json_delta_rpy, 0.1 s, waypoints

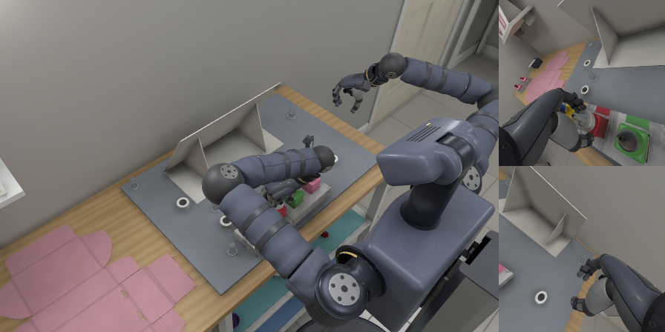R 490 -351 1112, 0 0 -100, 100 10 0, 40, tips 14 19 124, 24 74 125, 6 74 125, -10 40 66, -21 39 59. L 423 19 987, -1 -1 -100, -64 -77 1, 46, tips 15 -16 124, 24 -77 126, 7 -77 126, -10 -40 66, -21 -39 60. Base. Camera -85 600 1985, 50 -45 -74, -67 -74 1

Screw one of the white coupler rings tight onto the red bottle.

{"right": {"position": {"x": -0.1, "y": 0.2, "z": -0.4}, "rotation": {"roll": 0.2, "pitch": 0.1, "yaw": 0.8}, "thumb": {"thumb_x": 0.1, "thumb_y": 0.0, "thumb_z": 0.0}, "index": {"index_x": 0.0, "index_y": 0.1, "index_z": 0.0}, "middle": {"middle_x": 0.0, "middle_y": 0.4, "middle_z": 0.9}, "ring": {"ring_x": 0.0, "ring_y": 0.0, "ring_z": -0.1}, "little": {"little_x": 0.4, "little_y": 0.0, "little_z": 0.2}}, "left": {"position": {"x": -0.3, "y": 0.4, "z": 0.3}, "rotation": {"roll": 0.1, "pitch": 0.1, "yaw": -0.2}, "grip": 0.49, "thumb": {"thumb_x": -0.3, "thumb_y": -0.3, "thumb_z": 0.0}, "index": {"index_x": 0.0, "index_y": -0.2, "index_z": 0.0}, "middle": {"middle_x": 0.0, "middle_y": -0.1, "middle_z": 0.0}, "ring": {"ring_x": -0.1, "ring_y": 0.1, "ring_z": -0.2}, "little": {"little_x": 0.3, "little_y": -0.1, "little_z": 0.1}}}
